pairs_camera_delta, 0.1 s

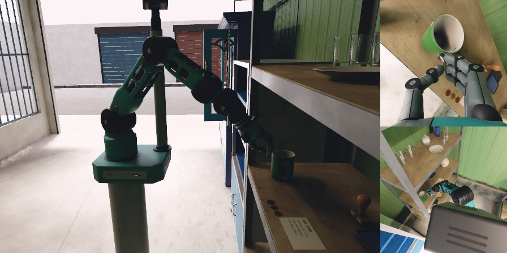R 264 83 932, 65 72 22, 63 -35 -69, 2, tips 0 -6 120, 19 9 122, 0 10 123, -19 8 122. Camera 458, -2 -96 -27

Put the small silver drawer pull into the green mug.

position x=+23 y=-14 z=+9 rotation rx=+6.9 ry=+6.2 rz=+1.1 grip=-1 thumb thumb_x=+0 thumb_y=+2 thumb_z=-1 index index_x=+0 index_y=-1 index_z=+0 middle middle_x=+0 middle_y=-4 middle_z=-2 ring ring_x=+0 ring_y=-1 ring_z=+0
